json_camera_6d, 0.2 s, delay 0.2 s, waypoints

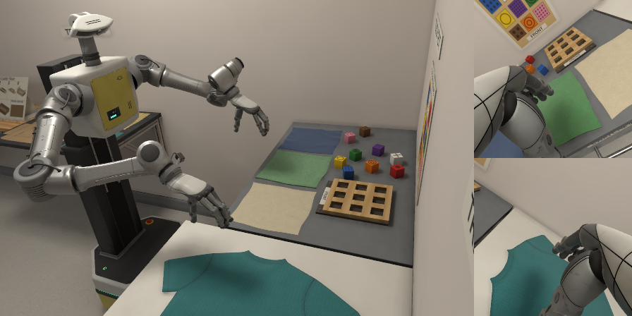R -73 165 962, 32 90 30, 78 -7 -63, 104, tips 9 -10 133, 25 112 135, 6 113 135, -11 113 131. L 50 -106 1381, 11 88 47, -91 -10 39, 104, tips 9 10 133, 25 -112 135, 6 -113 135, -11 -113 131. Base. Camera 1528, -11 -88 -47
{"right": {"position": [-0.073, 0.165, 0.962], "rotation": [0.541, -0.435, 0.719, 0.776, -0.070, -0.626], "gripper": 0.104, "thumb": [0.009, -0.010, 0.133], "index": [0.025, 0.112, 0.135], "middle": [0.006, 0.113, 0.135], "ring": [-0.011, 0.113, 0.131]}, "left": {"position": [0.050, -0.106, 1.381], "rotation": [-0.392, 0.472, -0.789, -0.914, -0.100, 0.394], "gripper": 0.104, "thumb": [0.009, 0.010, 0.133], "index": [0.025, -0.112, 0.135], "middle": [0.006, -0.113, 0.135], "ring": [-0.011, -0.113, 0.131]}, "base": [0.000, 0.000, 0.000]}

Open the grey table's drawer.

{"right": {"position": [0.006, 0.135, 1.063], "rotation": [0.391, -0.460, 0.797, 0.901, 0.016, -0.433], "gripper": 0.104, "thumb": [0.009, -0.010, 0.133], "index": [0.025, 0.112, 0.135], "middle": [0.007, 0.113, 0.135], "ring": [-0.011, 0.113, 0.131]}, "left": {"position": [0.050, -0.106, 1.381], "rotation": [-0.392, 0.471, -0.790, -0.914, -0.100, 0.394], "gripper": 0.104, "thumb": [0.009, 0.010, 0.133], "index": [0.025, -0.112, 0.135], "middle": [0.006, -0.113, 0.135], "ring": [-0.011, -0.113, 0.131]}, "base": [0.000, 0.000, 0.000]}
